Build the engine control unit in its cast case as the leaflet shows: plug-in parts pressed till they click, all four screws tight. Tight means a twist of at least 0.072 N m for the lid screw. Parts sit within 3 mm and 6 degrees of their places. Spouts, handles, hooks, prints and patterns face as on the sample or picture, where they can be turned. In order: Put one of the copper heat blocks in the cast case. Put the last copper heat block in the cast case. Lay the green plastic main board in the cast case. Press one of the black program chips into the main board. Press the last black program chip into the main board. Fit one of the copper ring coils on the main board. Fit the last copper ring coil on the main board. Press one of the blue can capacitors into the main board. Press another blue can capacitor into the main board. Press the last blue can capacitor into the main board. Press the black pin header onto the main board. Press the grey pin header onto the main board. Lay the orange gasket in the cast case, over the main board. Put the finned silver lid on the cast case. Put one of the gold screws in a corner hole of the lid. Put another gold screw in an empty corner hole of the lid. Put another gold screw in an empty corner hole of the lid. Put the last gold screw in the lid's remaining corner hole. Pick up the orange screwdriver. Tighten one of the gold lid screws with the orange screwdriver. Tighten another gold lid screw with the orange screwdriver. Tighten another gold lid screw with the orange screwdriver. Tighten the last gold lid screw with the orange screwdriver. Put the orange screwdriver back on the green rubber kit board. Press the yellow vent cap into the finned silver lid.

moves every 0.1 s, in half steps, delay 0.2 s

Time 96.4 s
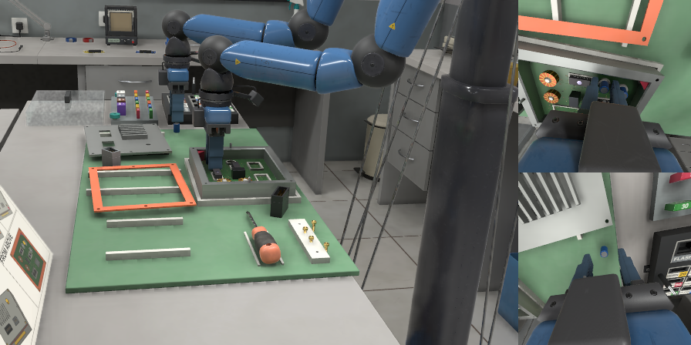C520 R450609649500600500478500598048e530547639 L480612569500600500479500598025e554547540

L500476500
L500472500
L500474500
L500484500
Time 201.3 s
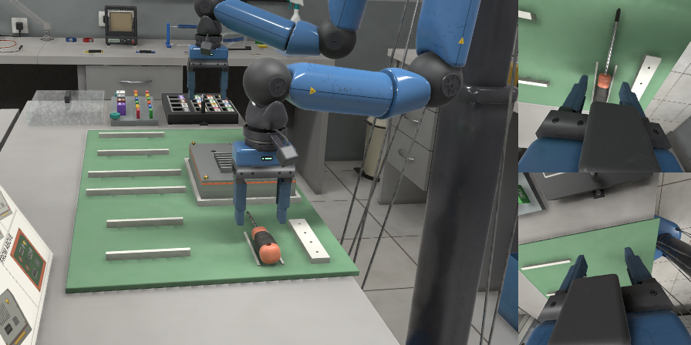C520 R469596653500600500598500521071e546551637 L504610494500600500598500521053e577552527

L500522500
L502512501
hold
hold
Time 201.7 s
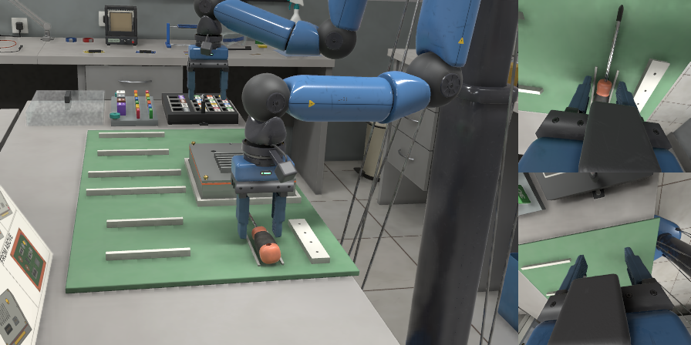C520 R469596653500600500598500521071e546551637 L504616494500600500598500521048e577552527

L500500500500500500460
L500500500500500500460
L500500500500500500460
hold
L500498500500500500463
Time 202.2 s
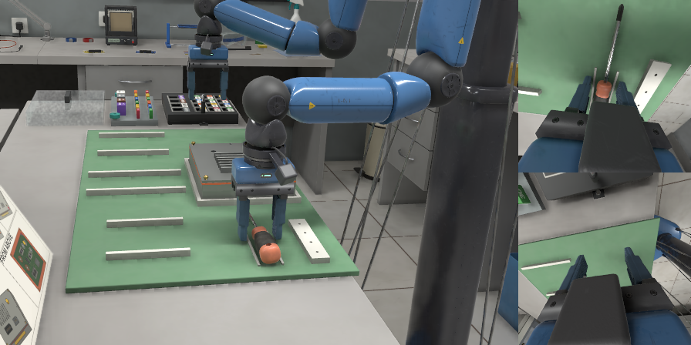C520 R469596653500600500598500521071e546551637 L504616494500600500598500521044e577552527

hold
hold
L500500500
hold
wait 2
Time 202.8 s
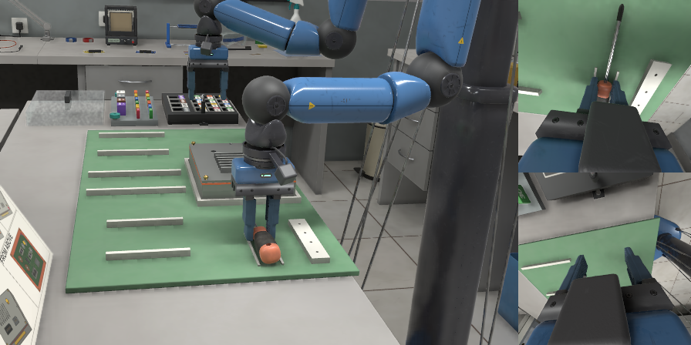C520 R469596653500600500598500521071e546551637 L504616494500600500598500521026e577552527

hold
R496494482493494504485 L500482500
R491488463483486510500 L500460500
R487482441475476516500 L500436500
R483474423467468524500 L499420504500498500500
R479468409461464531500 L487426517502484499500
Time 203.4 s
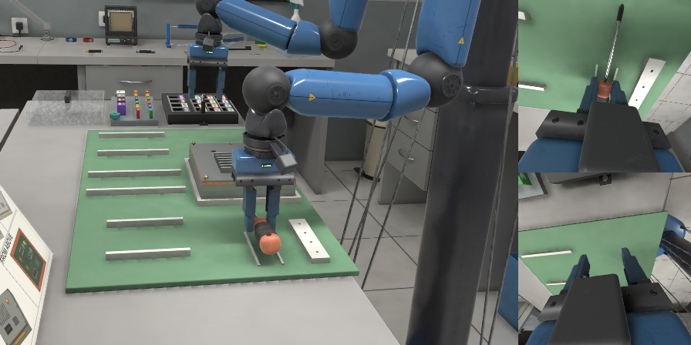C520 R467594645494599488595510531056e548552637 L504608494500600500598500521026e577552527

R477466401459462537500 L474442536505468497500
R477464399460462541500 L457464559508448494500
R477464401461464545500 L443482576508434492500
R476462403462466548500 L439490581509430490500
